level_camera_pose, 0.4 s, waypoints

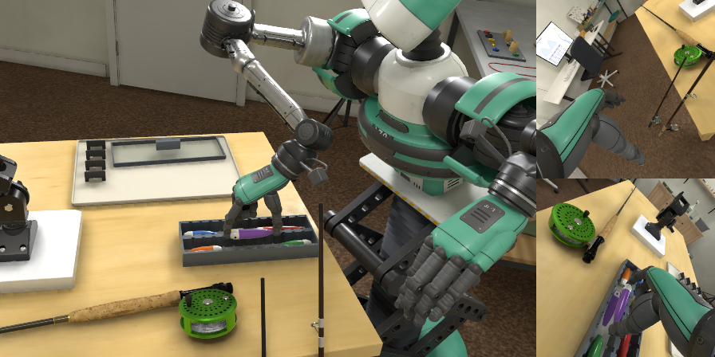R 23 633 851, 0 100 0, -98 0 -21, 56, tips 15 -1 125, 15 93 126, 6 45 65, -10 41 58, -22 41 52. L 258 461 524, 1 100 -1, 88 -1 48, 96, tips 15 12 123, 21 -106 124, 4 -106 125, -13 -107 122, -28 -104 102. Base. Camera 1428, 4 52 86, 100 -9 0
R506658463500600500402500479056t500500500i500500500m500500500r500500500l500500500 L565615381501600499588499548096t500500500i500500500m500500500r500500500l500500500 B500500500

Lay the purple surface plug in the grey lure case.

R506666463500600500403500478041t500507501i500493501l501499501
